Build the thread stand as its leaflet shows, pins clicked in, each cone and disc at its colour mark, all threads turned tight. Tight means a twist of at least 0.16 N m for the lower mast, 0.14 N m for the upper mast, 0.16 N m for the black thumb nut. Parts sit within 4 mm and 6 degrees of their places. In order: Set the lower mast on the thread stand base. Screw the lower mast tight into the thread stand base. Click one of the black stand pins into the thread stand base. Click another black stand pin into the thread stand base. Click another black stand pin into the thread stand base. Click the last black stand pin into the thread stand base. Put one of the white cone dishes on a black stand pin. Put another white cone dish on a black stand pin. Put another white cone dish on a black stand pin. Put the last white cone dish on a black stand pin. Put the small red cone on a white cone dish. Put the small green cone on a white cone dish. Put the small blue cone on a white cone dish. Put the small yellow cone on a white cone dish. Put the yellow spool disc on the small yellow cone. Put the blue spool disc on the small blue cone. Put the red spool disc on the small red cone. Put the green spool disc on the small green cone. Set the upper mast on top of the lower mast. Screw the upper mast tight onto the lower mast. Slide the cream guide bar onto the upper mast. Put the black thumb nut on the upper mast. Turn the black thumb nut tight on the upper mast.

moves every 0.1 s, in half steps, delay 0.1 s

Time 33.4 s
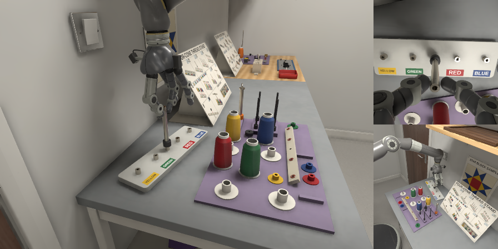C526 R482560405500600500546500589014t500479676i530596676m500517677r470594676e564464357

R500500500498398499500i500514492m500501500r500514493
R500500500498398499500i500515492m500501500r500515492
R500500500500398500500i500515492r500515492
R500500500500398500500i500513491r500514491
R501500498500398500500i500511491m500501501r500513491
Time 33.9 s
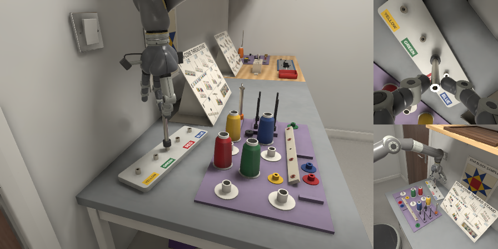C526 R482560405500600500452500587015t500479676i530612668m500517677r470610668e567463362

R500500500500400500500i500510492r500511491
R500498500498398499500i500507494r500507494
R500500500498398499500i500504496r500505496
R500500500500400500500i500502498
R500500500500400500500
